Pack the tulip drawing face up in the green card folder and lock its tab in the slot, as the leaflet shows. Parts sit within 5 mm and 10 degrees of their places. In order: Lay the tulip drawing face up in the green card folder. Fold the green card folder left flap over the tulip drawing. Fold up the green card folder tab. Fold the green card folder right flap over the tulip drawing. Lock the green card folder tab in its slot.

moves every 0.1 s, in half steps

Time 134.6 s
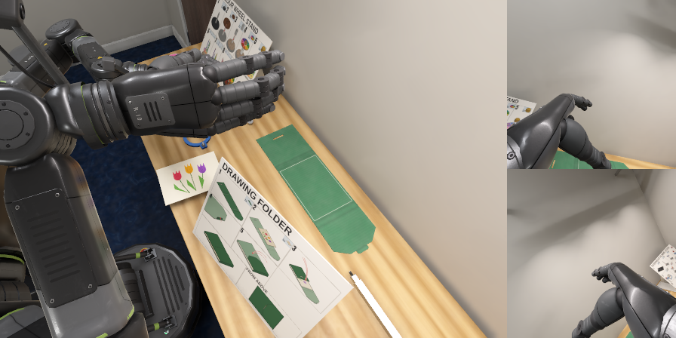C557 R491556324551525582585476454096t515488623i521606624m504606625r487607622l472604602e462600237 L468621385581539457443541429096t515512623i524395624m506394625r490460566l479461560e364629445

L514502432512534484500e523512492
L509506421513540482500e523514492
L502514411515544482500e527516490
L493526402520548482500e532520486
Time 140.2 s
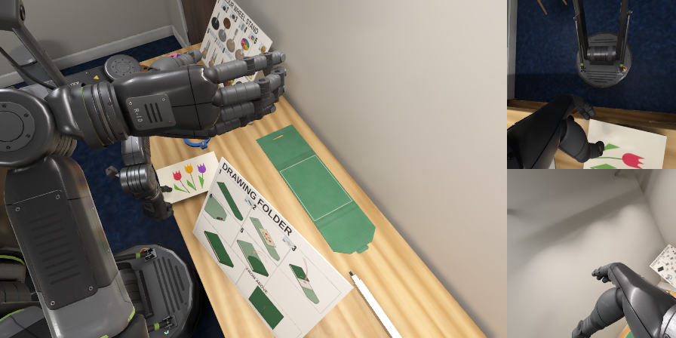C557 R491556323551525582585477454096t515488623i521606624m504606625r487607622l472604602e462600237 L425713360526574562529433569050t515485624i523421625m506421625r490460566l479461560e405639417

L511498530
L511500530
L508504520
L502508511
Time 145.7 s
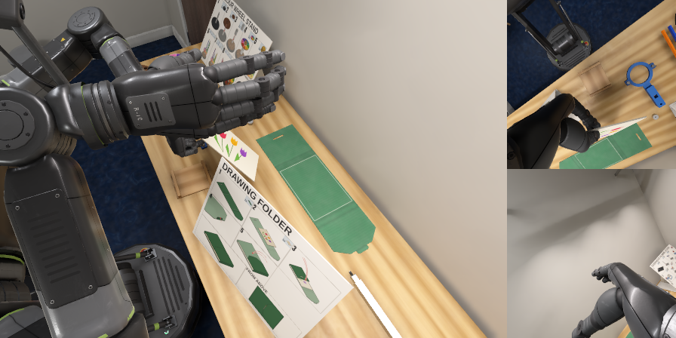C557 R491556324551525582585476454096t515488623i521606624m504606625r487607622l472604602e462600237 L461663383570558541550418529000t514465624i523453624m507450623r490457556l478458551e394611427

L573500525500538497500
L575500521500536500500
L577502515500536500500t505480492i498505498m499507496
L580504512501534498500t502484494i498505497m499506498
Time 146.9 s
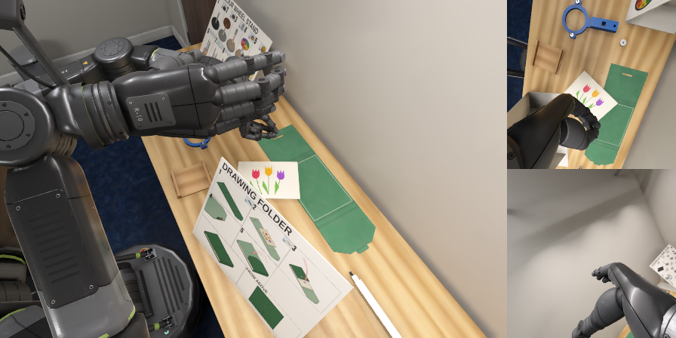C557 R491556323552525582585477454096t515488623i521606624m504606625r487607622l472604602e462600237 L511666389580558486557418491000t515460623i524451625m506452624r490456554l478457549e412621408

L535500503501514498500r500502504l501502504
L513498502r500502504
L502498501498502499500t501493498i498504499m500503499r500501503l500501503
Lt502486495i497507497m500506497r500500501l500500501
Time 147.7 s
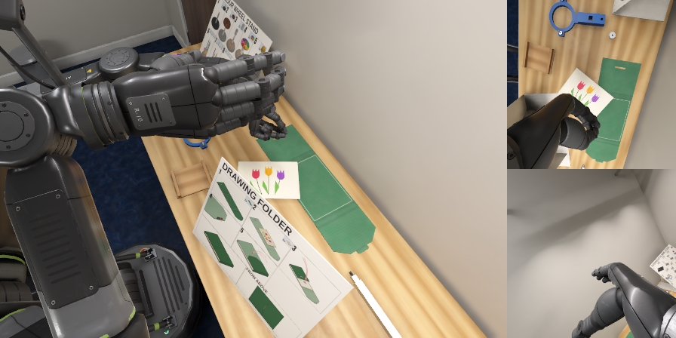C557 R491556323551525582585477454096t515488623i521606624m504606625r487607622l472604602e462600237 L516667389580557481556418487000t515459623i523450625m506452624r490458558l478459552e415622402

Lt499531504i498460503m499511468r500501503l501500502
L496496502t497546501i493453499m500504457r500501507
Lt500541497i494467496m501496467r500501506l501501505
Lt501525496i494480495m502494483l500501503
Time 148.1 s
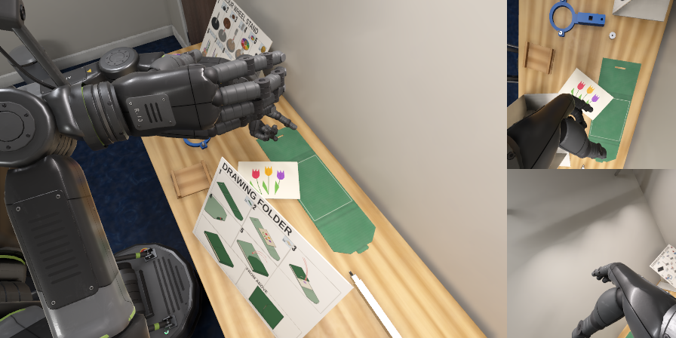C557 R491556323551525582585477454096t515488623i521606624m504606625r487607622l472604602e462600237 L516667389580557481556418487055t514501626i519402627m505459580r490460563l479460555e415622402

Lt502511497r500500502
Lm500499498r500500502l500500502
Li499498499
Lt500501500m500500499
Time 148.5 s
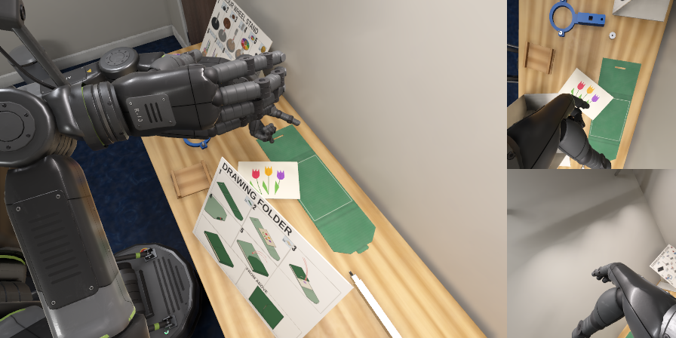C557 R491556323551525582585477454096t515488623i521606624m504606625r487607622l472604602e462600237 L516667389580557481556418487071t515512623i516395624m506457575r490460566l479460558e415622402

L498498499498498499500l500500501
L501498496491496496500
L503496492483490493500e492500511
L504494491474484489500l500501501e489498522
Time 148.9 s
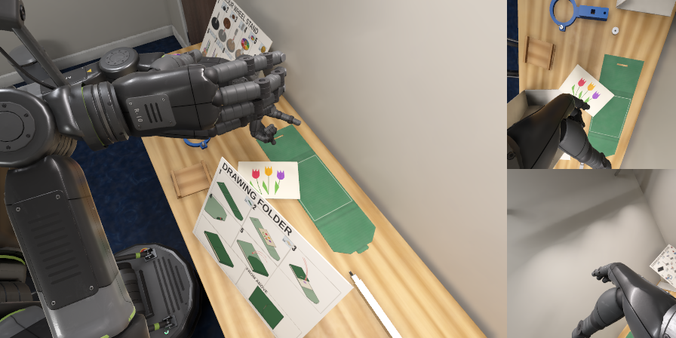C557 R491556323551525582585477454096t515488623i521606624m504606625r487607622l472604602e462600237 L517667388582554480554416494071t515512623i515397625m506457574r490460566l478460559e415623403

L506490487465480487500e487500525
L508488486455474488500e486506527
L509482487448468488500e484506530
L508476489438462488500e475506539
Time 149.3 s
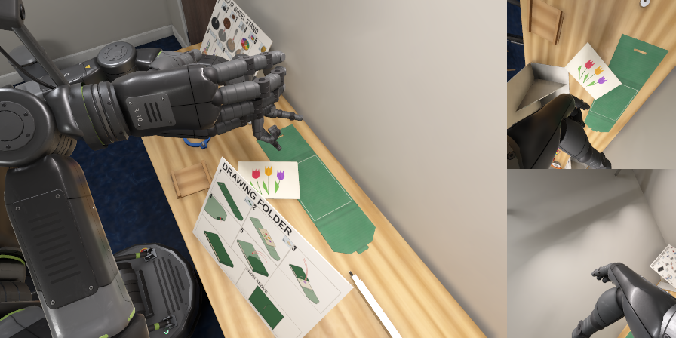C557 R491556323551525582585477454096t515488623i521606624m504606625r487607622l472604602e462599237 L519664385590541482544415528071t515512623i515397625m506457574r490460566l478461560e412623408

L505472496429456489500e473508545
L504468505421452494500e469508544
L503462517412446497500e465510546
L498462530404440501500e460510550
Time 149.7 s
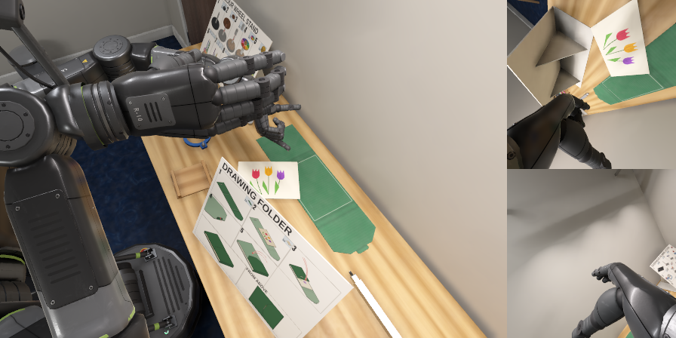C557 R491556323551525582585476454096t515488623i521606624m504606625r487607622l472604602e462599237 L521657386596529496521443580071t515512623i515397625m506457574r490460566l478461560e405624417

L494466547401436506500e457510550
L491472562397434511500e454512548
L485482577393432513500e452512547
L477496592392428517500e448514546
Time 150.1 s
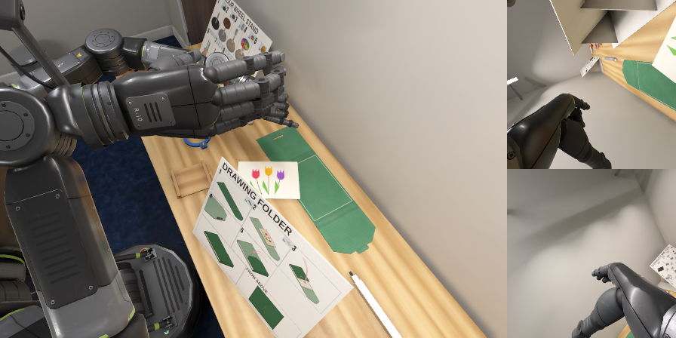C557 R491556323551525582585476454096t515488623i521606624m504606625r487607622l472604602e462600237 L520653399590540516477512597071t515512623i515397625m506457574r490460566l478461560e396625427

L468510605390426520500e446514545
L460526609392426522500e447516541
L448544612395422524500e444514538
L437556607399422525500e447510534
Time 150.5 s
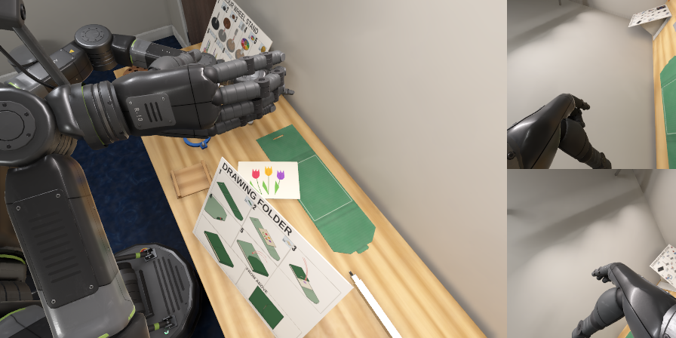C557 R491556324551525582585477454096t515488623i521606624m504606625r487607622l472604602e462600237 L513657418574564519436559549071t515512623i515397625m506457574r490460566l478461560e384628436

L428568599408424523500e448506529
L417578591414424525500e450506526
L411582574422428524500e452504523
L407582562431432525500e455502519
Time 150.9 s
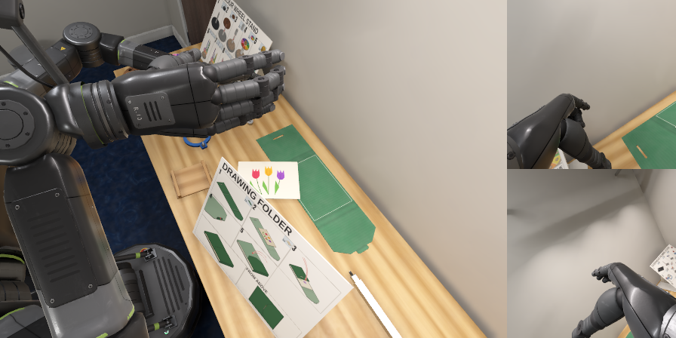C557 R491556324551525582585476454096t515488623i521606624m504606625r487607622l472604602e462600237 L494675439553585502422549460071t515512623i515397625m506457574r490460566l478461560e373629441

L409576549441438525500e462502515
L413566534449446523500e464500513
L418558523459452520500e468500511
L431544515470462518500e475500507
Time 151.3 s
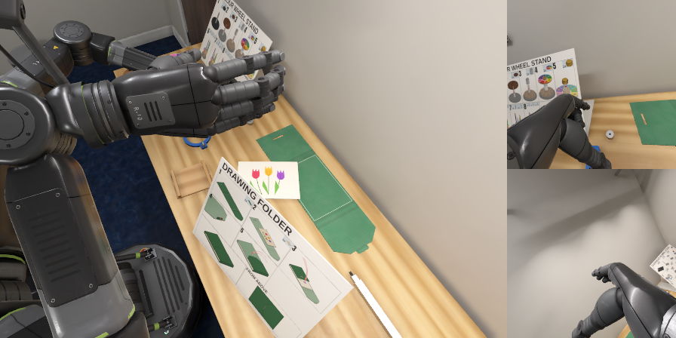C557 R491556324551525582585476454096t515488623i521606624m504606625r487607622l472604602e462600238 L475691446542590488443515419071t515512623i515397625m506457574r490460566l478461560e365630444

L445532508477470515500e485500504
L463522503485480511500e490500503
L478514499491490506500e496500502
L492502501496496502500e497498500
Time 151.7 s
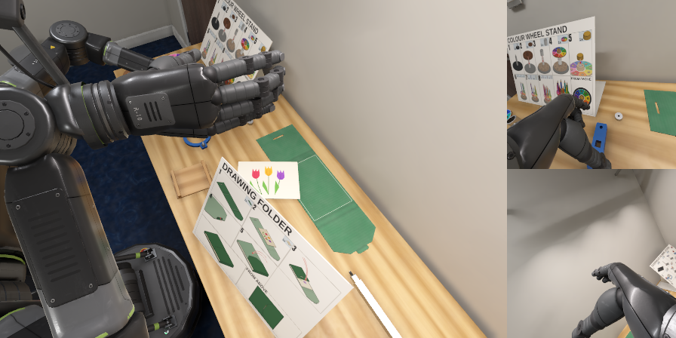C557 R491556324551525582585476454096t515488623i521606624m504606625r487607622l472604602e462600238 L467696447537591483456501410071t515512623i515397625m506457574r490460566l478461560e362630445

hold
hold
L500496497
hold
hold
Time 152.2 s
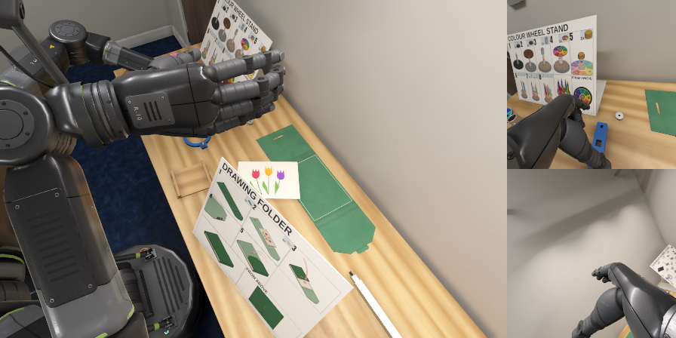C557 R491556324551525582585476454096t515488623i521606624m504606625r487607622l472604602e462600237 L466696448537591482456500410071t515512623i515397625m506457574r490460566l478461560e362630445

hold
L500496497
hold
L500496497
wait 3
B500498501
B500491504
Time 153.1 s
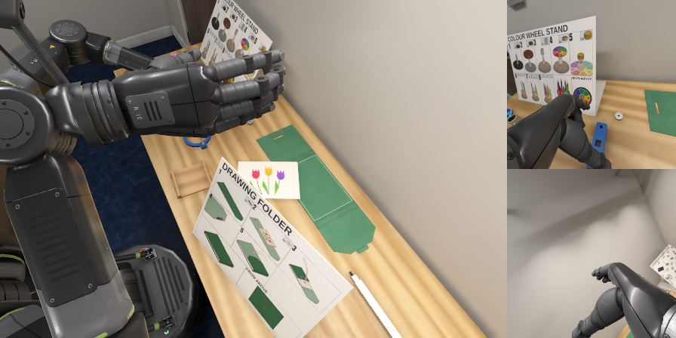C557 R491556324551525582585476454096t515488623i521606624m504606625r487607622l472604602e462600237 L466696447537591482456500410071t515512623i515397625m506457574r490460566l478461560e363630445

B500481508
L500496493502500501500 B500470512
L503494490 B501461516
B501452520
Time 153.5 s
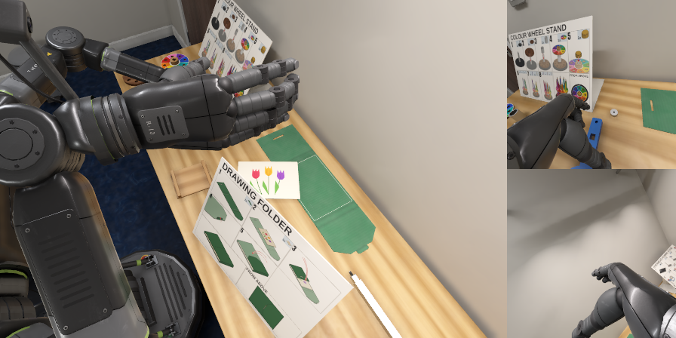C557 R495556318549525584587476456096t515488623i521606624m504606625r487607622l472604602e469600229 L467696441537591483459500409071t515512623i515397625m506457574r490460566l478461560e364630434

B501446523
B502441525
B502437526
B502435527
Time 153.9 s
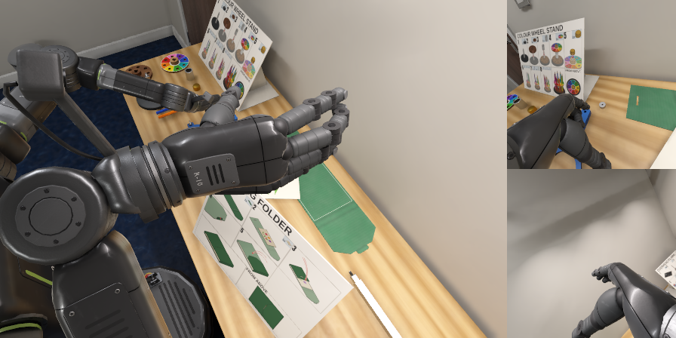C557 R506556306542525587590476463096t515488623i521606624m504606625r487607622l472604602e487600216 L469696426538591486466500406071t515512623i515397625m506457574r490460566l478461560e366630412

B502434527
B502437526
B502439526
B501443524
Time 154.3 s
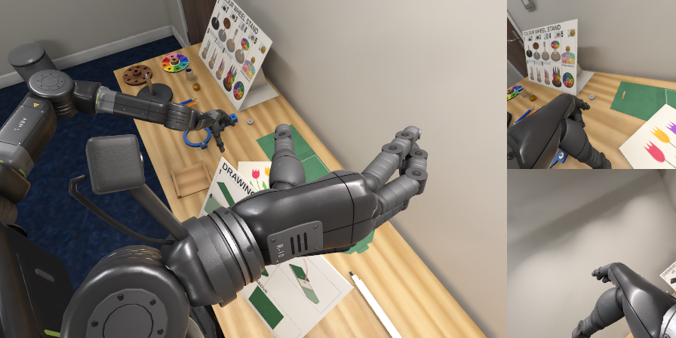C557 R520556292535525590593477470096t515488623i521606624m504606625r487607622l472604602e507600202 L473696409539591489474500403071t515512623i515397625m506457574r490460566l478461560e371630388

L499498501 B501450521
B501457518
B501466514
B500475511
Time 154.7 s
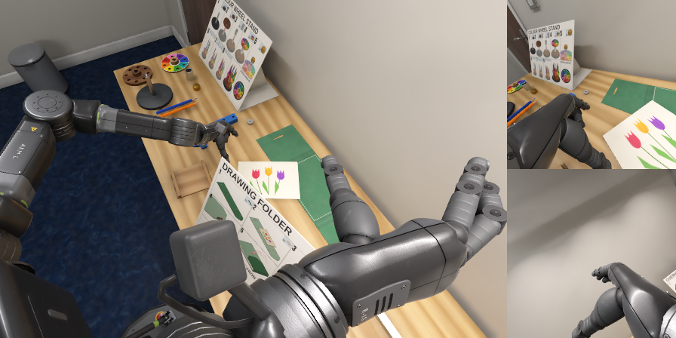C557 R530556284530525592594477476096t515488623i521606624m504606625r487607622l472604602e522600194 L477696398539592492479500402071t515512623i515397625m506457574r490460566l478461560e376630371

B500485507
hold
hold
hold
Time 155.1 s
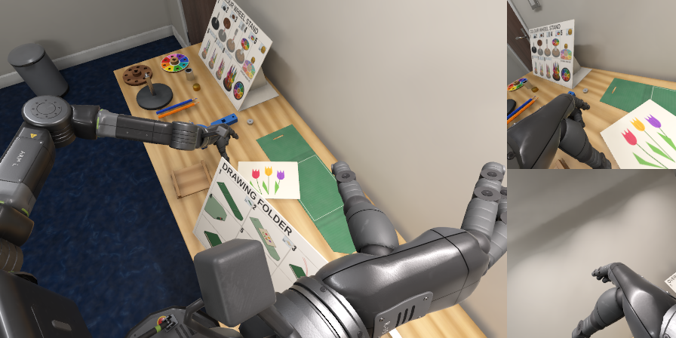C557 R531556283529525592594476477096t515488623i521606624m504606625r487607622l472604602e525599193 L477696397540591492481500402071t515512623i515397625m506457574r490460566l478461560e377630368

hold
hold
hold
hold
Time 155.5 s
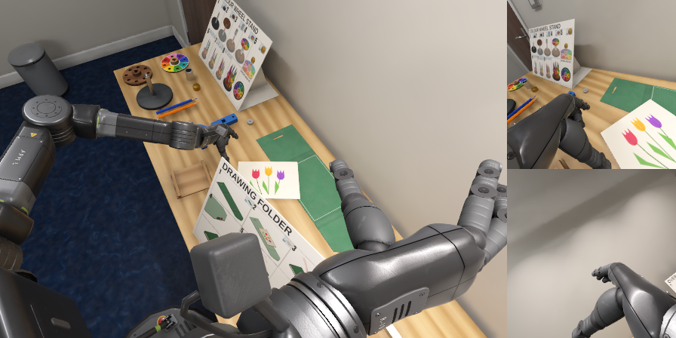C557 R531556283529525592594476477096t515488623i521606624m504606625r487607622l472604602e525600192 L477696397540591492480500402071t515512623i515397625m506457574r490460566l478461560e377630368

hold
hold
hold
hold
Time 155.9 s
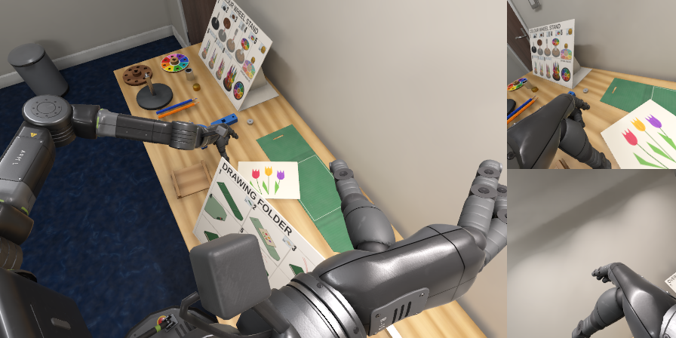C557 R531556283529525592594476477096t515488623i521606624m504606625r487607622l472604602e525600192 L477696397540591492480500402071t515512623i515397625m506457574r490460566l478461560e377630368

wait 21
Ri499500500m500495500r500499500
Ri497500500m500471496r500482501l500495503
Ri495500500m501446477r501452490l503467506
Ri495500500m502447460r502437461l507440489
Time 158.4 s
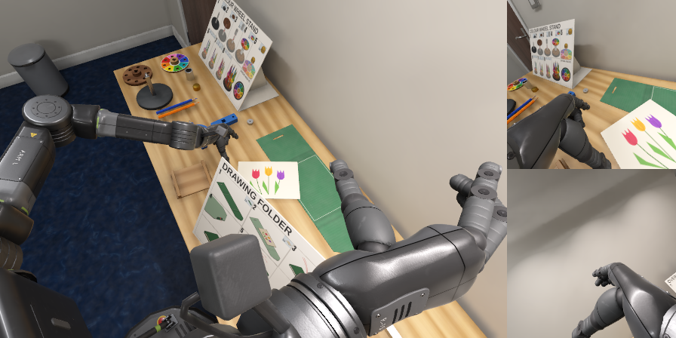C557 R531556283529525592594476477094t515488623i519606624m504588624r488596623l472601604e525600192 L477696397540591492480500402071t515512623i515397625m506457574r490460566l478461560e377630368

Rm502468455r502455449l507442460
Rr501481459l502470454
Rm500499489r501498483l500494469
Rm500499496l501501489
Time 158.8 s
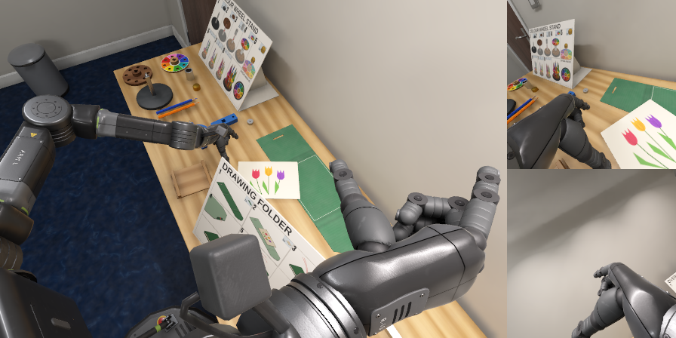C557 R531556283529525592594476477072t515488623i515605624m506544576r490540571l478539564e525600192 L477696397540591492480500402071t515512623i515397625m506457574r490460566l478461560e377630368

Rr500501495l501500496
hold
R499500498r500500498
R497504503500496503500r500500499
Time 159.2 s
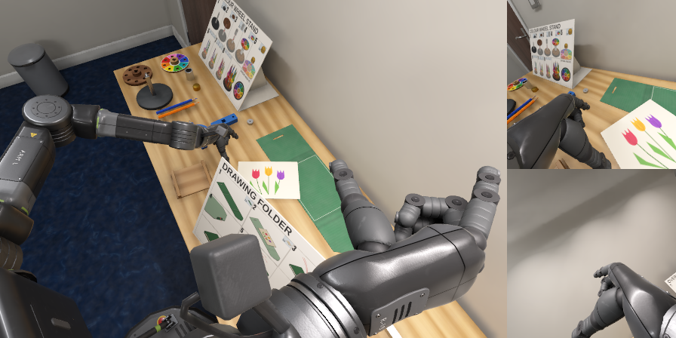C557 R531556283529525592594476477072t515488623i515605624m506543574r490540566l479539560e525600192 L477696397540591492480500402071t515512623i515397625m506457574r490460566l478461560e377630368

R496510508497494505500
R498516513495492507500
R494522515495488510500e500502497
R493528519493486514500e500502494
